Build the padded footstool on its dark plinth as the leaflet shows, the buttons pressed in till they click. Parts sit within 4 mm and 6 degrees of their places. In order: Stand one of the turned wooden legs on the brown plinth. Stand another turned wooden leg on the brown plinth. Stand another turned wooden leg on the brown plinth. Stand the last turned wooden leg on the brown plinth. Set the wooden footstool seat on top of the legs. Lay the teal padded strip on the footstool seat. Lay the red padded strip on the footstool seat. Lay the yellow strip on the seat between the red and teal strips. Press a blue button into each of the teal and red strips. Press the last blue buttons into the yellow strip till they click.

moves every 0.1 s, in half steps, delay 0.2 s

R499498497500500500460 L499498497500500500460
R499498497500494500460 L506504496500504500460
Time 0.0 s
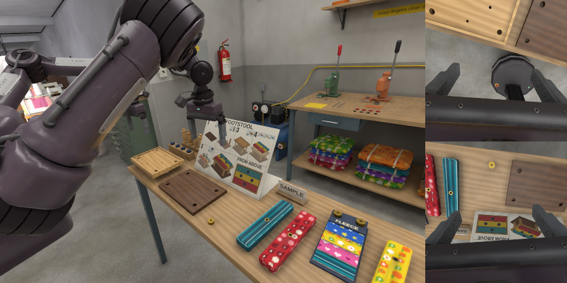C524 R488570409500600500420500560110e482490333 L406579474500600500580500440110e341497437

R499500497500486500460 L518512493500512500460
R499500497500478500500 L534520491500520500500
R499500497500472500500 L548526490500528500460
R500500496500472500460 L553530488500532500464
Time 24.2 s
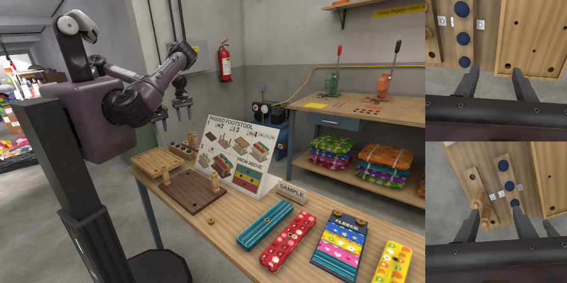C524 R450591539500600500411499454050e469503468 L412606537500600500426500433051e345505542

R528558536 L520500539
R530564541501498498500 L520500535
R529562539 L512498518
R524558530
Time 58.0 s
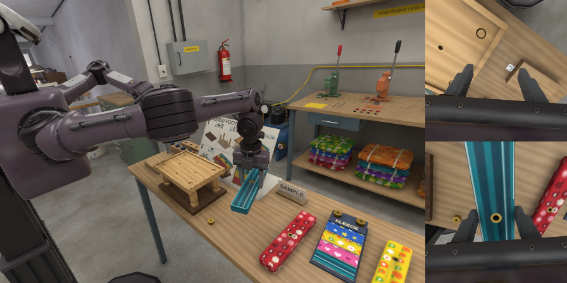C524 R520609401499600501591501458055e475525344 L427606472500600500406500534069e365512504

R460472548502464501500
R459478550500464500500
R456484551500464500500
R455488555503464499500
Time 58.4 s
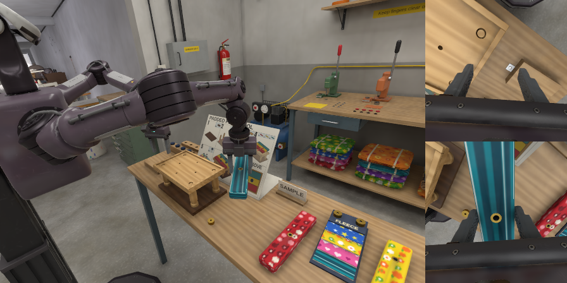C524 R512603412499600502599501485055e474518348 L427607472500600500406499534069e365512504

R457490555503464499500
R455492555502464501500
R454494556502464501500
R454494556503464499500
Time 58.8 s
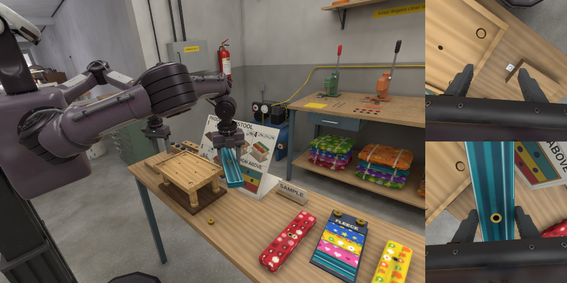C524 R503601424499600502599501513055e475516355 L427606472500600500406499534069e365512504

R456494557503464499500
R457492555502464501500
R455492555502464501500
R455492555503464499500e490488554
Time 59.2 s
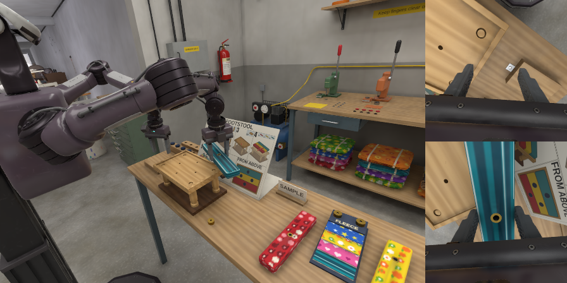C524 R494600436498600503592501540055e474515363 L427606472500600500406499534069e365512504

R459494550503468499500e489488552
R467494540502474501500
R476496527502482501500
R488496512
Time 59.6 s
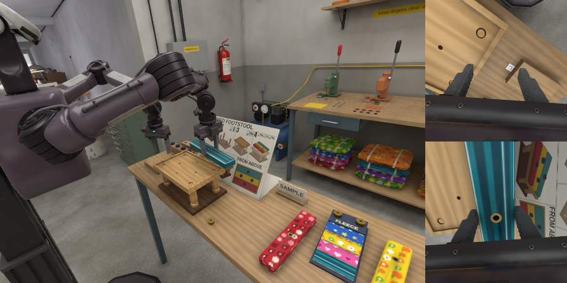C524 R485599448497600504578500562055e472512373 L427606472500600500406500534069e365512504

R497498501500498500500
hold
R496498498
R488500502
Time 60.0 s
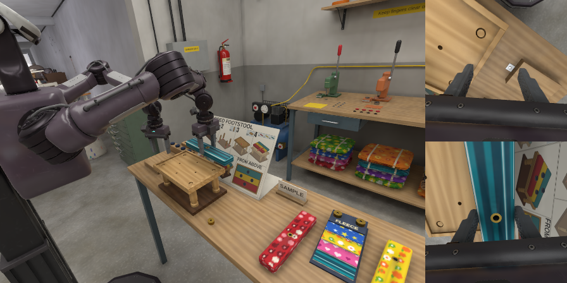C524 R484599451496600504574500567055e472512376 L427606472500600500406500534069e365512504

R471510512
R452520521499500497500
R439526526
R441528525
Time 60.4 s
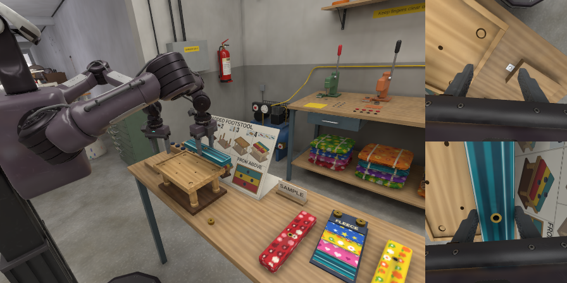C524 R480601452497600504574500567055e472512377 L427606472500600500406500534069e365512504

R457526519
R475522509
R488522502
R496520498
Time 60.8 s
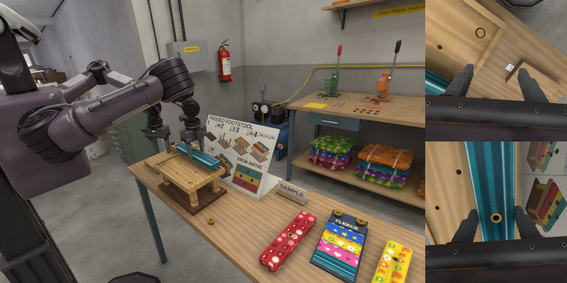C524 R469607457498600503574500567055e471515383 L427606472500600500406500534069e365512504

hold
R498500499
hold
hold
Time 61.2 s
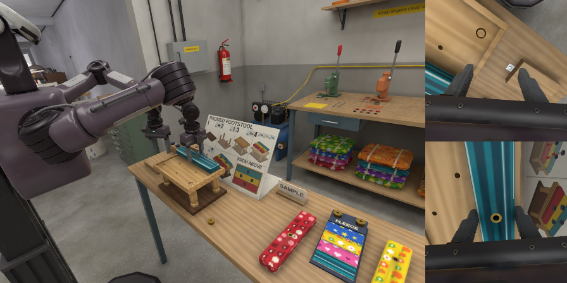C524 R469610458497600503574500567055e471517384 L427606472500600500406500534069e365512504

hold
hold
R499498497
hold
R499498497
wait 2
R500498496
R503498493502500501500
hold
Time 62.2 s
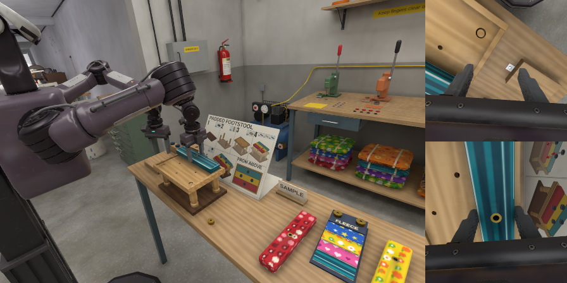C524 R469610457497600503574500567055e471517384 L427606472500600500406500534069e365512504

hold
R499500497498498499500
R498504499495498496500
R498506499495500496500
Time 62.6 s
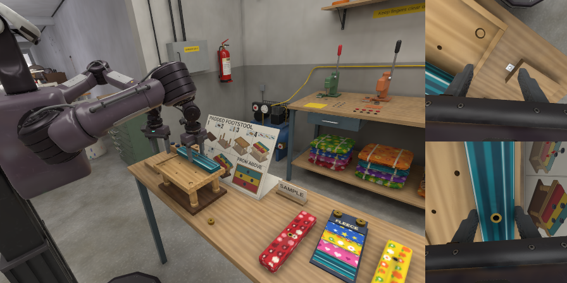C524 R469610457497600504574500567055e472517383 L427606472500600500406500534069e365512504

R498506499495500496500
R499502502
R501500503
hold
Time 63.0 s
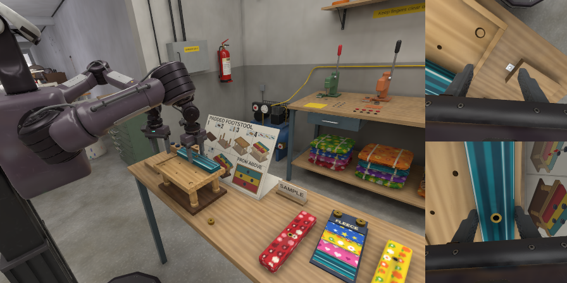C524 R469612457499600501574500567055e471517386 L427606472500600500406500534069e365512504

hold
hold
R498498499500500500511
hold
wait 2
